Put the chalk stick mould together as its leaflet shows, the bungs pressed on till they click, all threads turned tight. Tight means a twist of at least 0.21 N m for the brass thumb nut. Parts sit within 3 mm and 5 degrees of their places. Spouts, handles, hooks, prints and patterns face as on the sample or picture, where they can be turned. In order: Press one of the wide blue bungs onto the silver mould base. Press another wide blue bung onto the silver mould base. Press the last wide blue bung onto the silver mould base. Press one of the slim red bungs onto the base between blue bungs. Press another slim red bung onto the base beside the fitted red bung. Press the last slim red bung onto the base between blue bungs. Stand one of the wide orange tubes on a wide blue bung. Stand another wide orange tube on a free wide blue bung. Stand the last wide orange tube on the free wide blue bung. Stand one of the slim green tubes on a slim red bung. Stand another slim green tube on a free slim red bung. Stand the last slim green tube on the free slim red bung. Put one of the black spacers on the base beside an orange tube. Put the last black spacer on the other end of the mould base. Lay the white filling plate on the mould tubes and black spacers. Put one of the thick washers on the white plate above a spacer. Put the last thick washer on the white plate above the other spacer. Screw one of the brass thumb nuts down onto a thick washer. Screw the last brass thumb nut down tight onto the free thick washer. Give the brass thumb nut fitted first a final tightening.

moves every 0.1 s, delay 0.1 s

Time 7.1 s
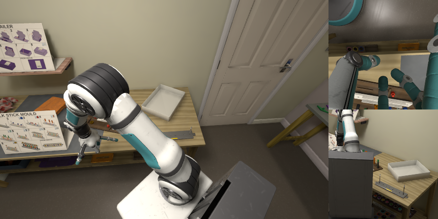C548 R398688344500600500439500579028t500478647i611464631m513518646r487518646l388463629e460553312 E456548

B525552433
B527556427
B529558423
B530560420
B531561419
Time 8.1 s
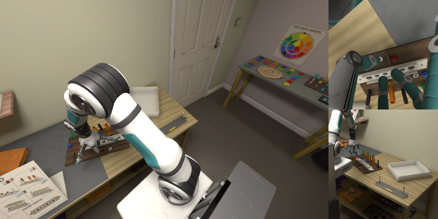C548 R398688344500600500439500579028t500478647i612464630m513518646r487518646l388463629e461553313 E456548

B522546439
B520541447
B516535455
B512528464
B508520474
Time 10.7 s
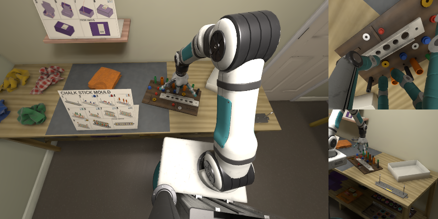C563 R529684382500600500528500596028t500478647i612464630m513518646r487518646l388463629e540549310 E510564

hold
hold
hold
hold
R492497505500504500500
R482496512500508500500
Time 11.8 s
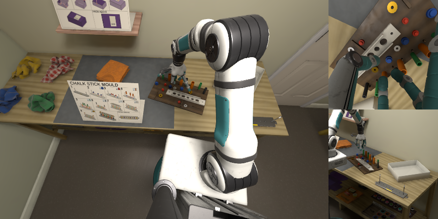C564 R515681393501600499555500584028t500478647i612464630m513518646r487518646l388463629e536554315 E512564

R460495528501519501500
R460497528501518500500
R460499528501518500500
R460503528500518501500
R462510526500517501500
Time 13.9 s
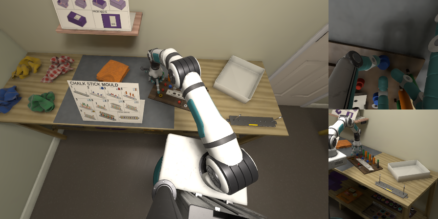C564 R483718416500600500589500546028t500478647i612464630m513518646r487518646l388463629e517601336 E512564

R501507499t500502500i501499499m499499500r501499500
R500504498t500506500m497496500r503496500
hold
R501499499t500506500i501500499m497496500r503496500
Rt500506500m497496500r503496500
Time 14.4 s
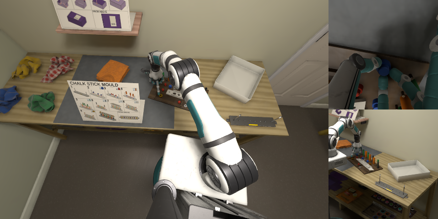C564 R483720416500600500589500546021t500482647i612463630m511515647r489515647l388463629e516603336 E512564

R501499499t500500499m500500499r503496500
Rt500503498m498498499r501498499
R501498499t500507496i499500500m497495497r503496497l503501503
R500489499i498501502l506502505
R500478499i497501503
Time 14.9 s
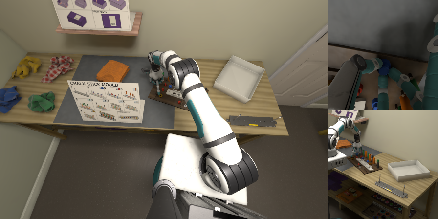C564 R483720416500600500589500546016t500485647i610464632m510514647r490513647l388464630e516603336 E512564

R501465499t500507497i496501503m496495497r503496497l506502505
R501455498t500508496i495502504m496494496r504495496l506502505
R501448498i495502504l506502505
R501445499i494502504m496493496r504494497l506502504
R501443499i494502504l506502504
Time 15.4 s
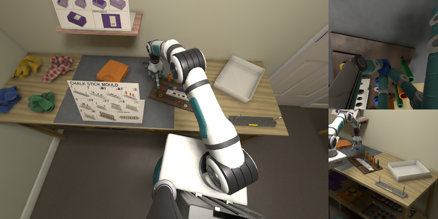C564 R483695416500600500589500546015t500485647i603467638m510513646r491513646l398467638e518586332 E512564

R502443498l506502504
R505444496500499500500t500509495i494502503l507502504
R509445494500498500500r504494496
R514446492500498500500i495501503
R518448489500497500500i495502503l504502502
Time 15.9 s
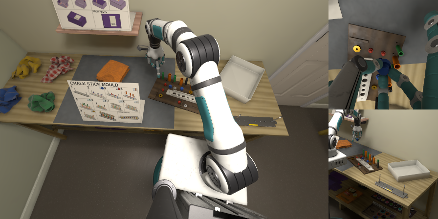C564 R485669415500600501588500548015t500486646i595469642m510513646r491513646l406469643e521573326 E512564

R524452486499496500500
R530455483499495500500
R535460481500494499500
R539464479500493499500
R542470477499492500500
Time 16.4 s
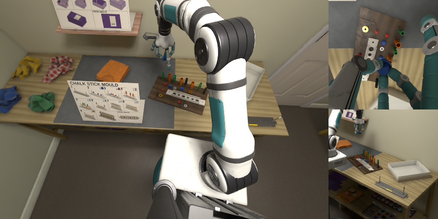C564 R500645407500600501583499556015t500486646i591471645m510513646r491513646l409471645e530556314 E512564

R544475475499492500500
R546480474500492500500
R547484474500492500500
R548488474500491499500
R549492474499491499500
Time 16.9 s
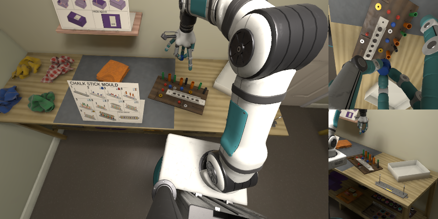C564 R526634393500600501572500569015t500486646i590471645m510513646r491513646l410471645e543540296 E512564

R549496473499491499500
R549499473500491500500
R549501473500492500500
R546503474500492499500
R529502484
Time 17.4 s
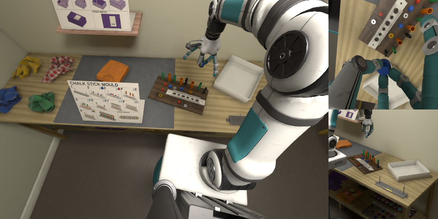C564 R550634381499600501562500579015t500486646i590471645m510513646r491513646l410471645e549535286 E512564

R510500494
R501500499499500500500
hold
hold
R521503488500497500500
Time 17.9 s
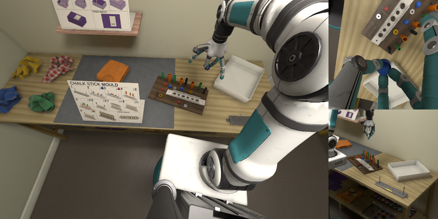C564 R554634378500600500559500581015t500486646i590471645m510513646r491513646l410471645e551535283 E512564

R540508477500493500500
R549512472500491500500
R548514474500491500500
R547517475500492499500
R546519475500492499500
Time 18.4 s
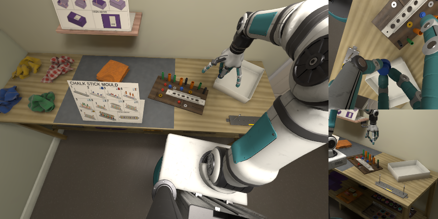C564 R575640367499600500548500588015t500486646i590471645m510513646r491513646l410471645e554533279 E512564

R545522475500492500500
R544524475500492500500
R542527476500492499500
R541529477500493499500
R539532478500493499500
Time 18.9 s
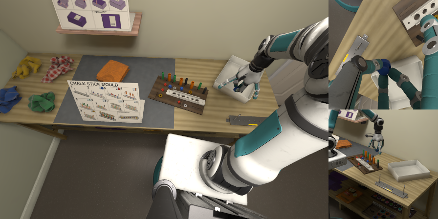C564 R600656354499600500533500594015t500486646i590471645m510513646r491513646l410471645e562534280 E512564

R538534479500493499500
R536536480500494499500
R534539482500494499500
R531542483500494500500
R528544484500495500500
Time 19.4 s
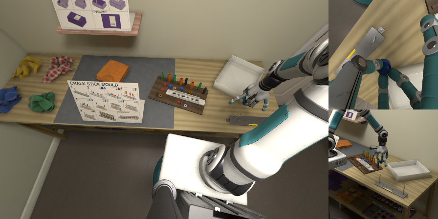C564 R618674345500600500523500597015t500486646i590471645m510513646r491513646l410471645e572539286 E512564

R524546486500496499500
R520548488500496499500
R516549490501497499500
R513549492501498499500
R508544494
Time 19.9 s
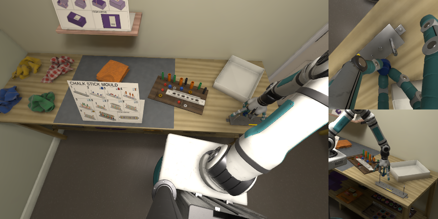C564 R629703338499600500515500599015t500486646i590471645m510513646r491513646l410471645e591554299 E512564

R504537497
R501527498
R500518499
R500508499t501508496m496492496r505494496l501500500
R500502499500499500500
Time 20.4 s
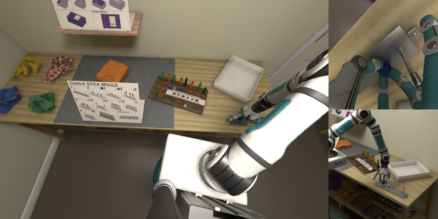C564 R631716337500600500515500599015t500486646i590471645m510513646r491513646l410471645e598563304 E512564

hold
R499499499500500500500
hold
R498500500
R498501500
R498502500
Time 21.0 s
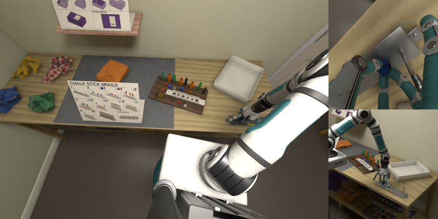C564 R630716337500600500514500599015t500485647i590471645m510513646r491513646l411471645e598563305 E512564

R499502499
R499502499500497500500
R500503499500494500500
R500504500500491500500
R500506499500490500500
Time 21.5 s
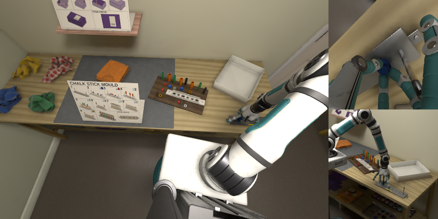C564 R630718338500600500509500600015t500485647i590471645m510513646r492513646l411471645e598564305 E512564

R499509499500491500500
R499511499500494500500t501508496m495494497r503494497
R500512499
R500511499
R500506498
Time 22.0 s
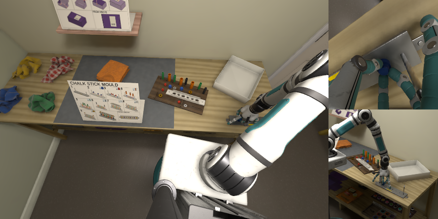C564 R631720338500600500497500600014t500485647i590471645m510512646r492512645l411471645e600566307 E512564

R500501498
R500500499
R500499499
hold
hold
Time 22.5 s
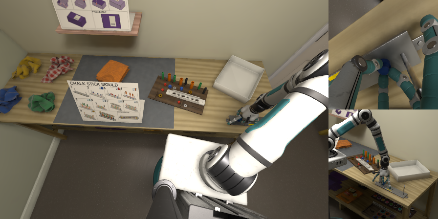C564 R630719338500600500498500600015t500485647i590471645m510513646r491513646l411471645e599565306 E512564

Rt500505498m497497498r502497498
R500500499t500499500m500499500r500499500
Rm500501500r500501500
Rm501501500r499501500
Rt500499500m501501500
Rm501501500r499501500
Rt500494500i501499499m503504500r497504500l498499499
R499494499t500492499i512496493m504506500r497504500l489496494
R499482499t500494499i516495490l484495491
R497468501500501500500t500498500i516495489m501502500
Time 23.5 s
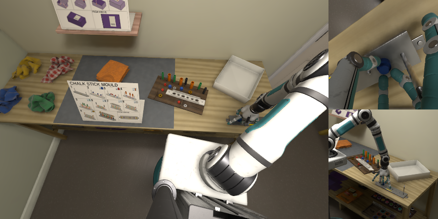C564 R630718337500600500498500600027t500478647i596469642m514518646r488517646l405469642e598565305 E512564

R494458502500502500500i511496492m499500500l488496491
R489453506500505500500i508497493l491497492
R482453511500509500500i506498495m499499500
R475456516500512500500
R469461520500515500500l498499498
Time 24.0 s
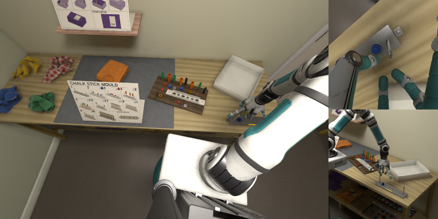C564 R623693342500600500510500599029t500477647i612464630m513518646r487518646l389464630e583548297 E512564

R464468524500518500500
R460475526500520501500l499500499
R458482527500522501500
R457487528500522501500
R456492529500522501500
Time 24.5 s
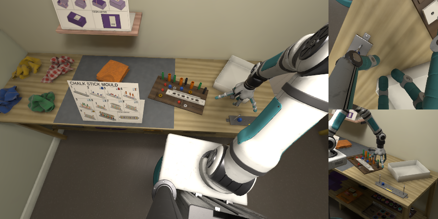C564 R604681355501600500542500591029t500477647i613464629m513518646r487518646l388464629e572543295 E512564

R456496529501523501500
R455500529501523500500
R455503529501523500500
R456506529500523501500
R457508528500523501500
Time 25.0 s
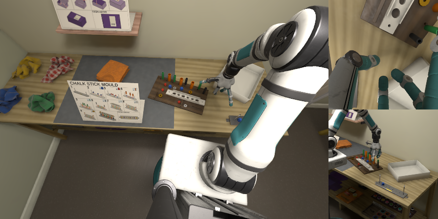C564 R578681373501600499578500562029t500477647i613464629m513518646r487518646l387464629e561545304 E512564

R457511529501523501500
R457513528501522501500
R458516527501522500500
R459518527501521500500
R460521527501521501500
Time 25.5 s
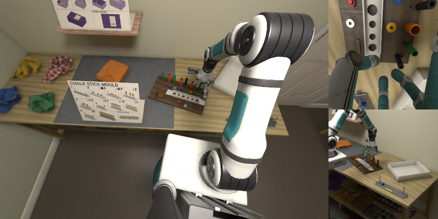C564 R557688387501600500596499529029t500477647i613464629m513518646r487518646l387464629e554552314 E512564

R461524526501520501500
R464528524501519501500
R467531522501518500500
R473532518501515500500
R480531512501510501500
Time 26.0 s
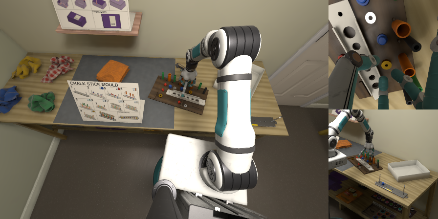C564 R537703400501600500600499494029t500477647i613464629m513518646r487518646l387464629e544567327 E512564

R488527507501506501500
R495520503
R499512501501501500500
hold
hold
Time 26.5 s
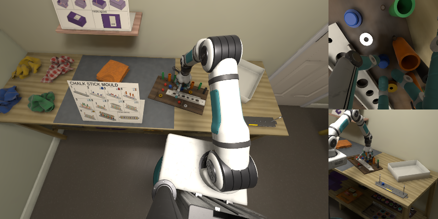C564 R532715404500600500599500486029t500477647i613464629m513518646r487518646l387464629e540578333 E512564

hold
hold
R501505499
R500510498
R500511498
R501507499t500502500m499499500r500499500
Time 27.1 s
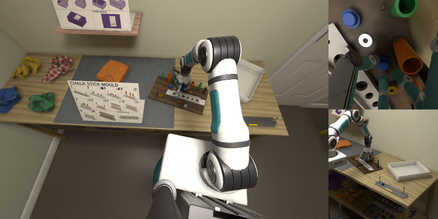C564 R532718403500600500599500486029t500477647i613464629m513518646r487518646l387464629e540580335 E512564

R501504499t500505500m497496500r502496500
R501502499t500506500
Rt500506500m497496500r503496500
Rt500506500m497496500r503496500
Rt500506500m497496500r503496500
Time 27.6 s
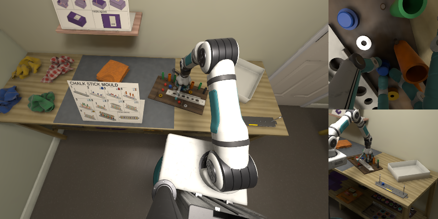C564 R532720404500600500599500486019t500483647i613464629m510514647r489515647l387464629e540581335 E512564

Rt500502499m499499499r501499499
R501498499t500505496i499500501m498497497r503496497l501500501
R501490499t500507495i496501504m496495496r504494496l503501503
R502479498t500508495i493502506m496494496r504494496l505501504
R507467495500498500500t500509496i493502506m495493497r505493496l506502505
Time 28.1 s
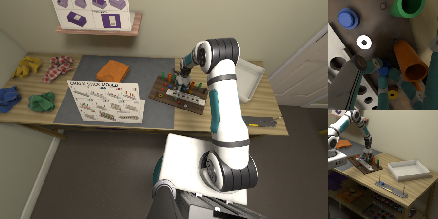C564 R532717403500600500599500486016t500485646i611464631m510513646r490513647l389464630e541578333 E512564

R514460492499495500500i494502505l506502505
R524460486499492501500i494502505l506502505
R532463482500489501500i494502505m495494496l506502504
R539467478500487500500l506502504
R542471477500485499500l506502504
